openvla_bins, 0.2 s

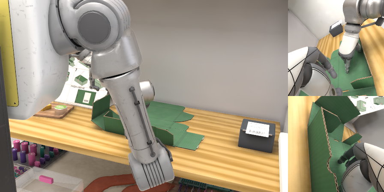R -18 135 1266, 23 87 44, -40 -32 86, 74, tips 9 -11 133, 17 112 134, 6 47 80, -11 43 71. L -168 -25 1286, 6 95 31, -99 3 9, 13, tips 16 -30 122, 18 -70 124, 7 -47 80, -11 -43 71. Base. Camera 540, 3 -95 -31

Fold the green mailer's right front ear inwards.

128 128 128 128 128 128 145 127 128 128 128 128 128 128 128 128 128 128 128 128 128 128 128 128 128 25 128 127 128 128 128 128 128 129 129 128 128 128 128 128 128
